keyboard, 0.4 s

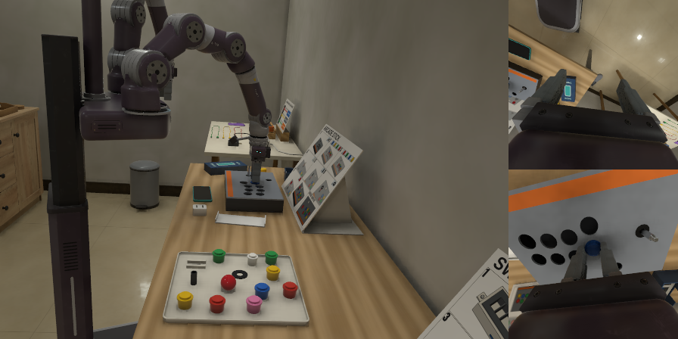R 37 446 1412, 0 100 0, -9 0 100, 28. L -354 211 1698, 0 100 0, -41 0 91, 94. Base. Camera 1380, 2 28 96, 100 -7 0

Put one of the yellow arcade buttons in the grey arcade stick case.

R> d3 r38 s30 z4
